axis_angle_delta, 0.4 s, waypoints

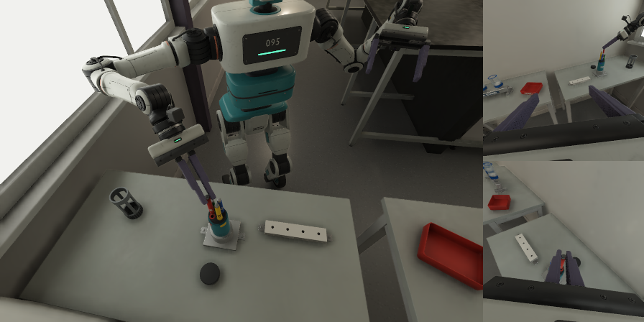R 559 -324 1024, 69 23 -68, 32 -95 0, 12. L 352 331 1113, 70 -57 -42, -62 -78 2, 128. Base. Camera 842 -303 1487, -61 15 -78, 29 96 -4

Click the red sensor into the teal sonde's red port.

right position: 0.1 -0.2 -2.0; gripper: 0.0
left position: 0.0 -0.1 0.0
base: 0.0 0.0 0.1
